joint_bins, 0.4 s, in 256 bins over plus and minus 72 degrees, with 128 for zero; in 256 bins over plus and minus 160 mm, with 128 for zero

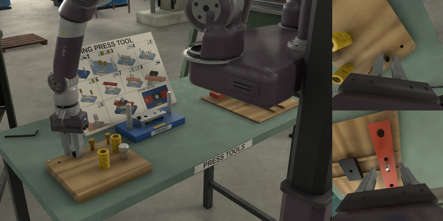R joints 29 64 25 67 1 24 64, 451 -406 43, 0 0 -100, 100 -7 0, 64. L joints 24 62 33 66 0 20 -80, 442 354 19, -1 -1 -100, 83 56 -1, 25. Torso joints 885. Base. Camera -466 813 594, 67 -61 -42, -68 -73 -2

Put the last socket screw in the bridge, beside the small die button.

128 128 128 128 128 128 128 173 128 128 128 128 128 128 128 1 128 128 128 128
